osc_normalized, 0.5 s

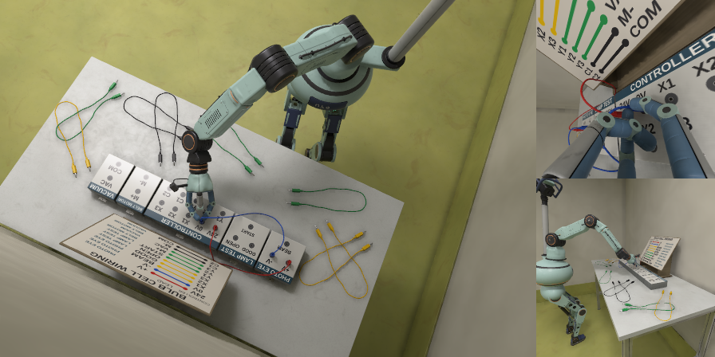R 573 -412 96, 86 15 -48, -48 -8 -87, 20, tips 0 28 101, 11 9 146, -9 9 146. Base. Camera 881 -324 1531, -31 8 -95, -9 99 11

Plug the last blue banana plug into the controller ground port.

[0.000, 0.000, 0.000, 0.000, 0.000, 0.000, 0.52, 0.000, 0.001, 0.000, 0.035, 0.002, -0.001, -0.061, 0.001, -0.001, 0.000, 0.000, 0.000]
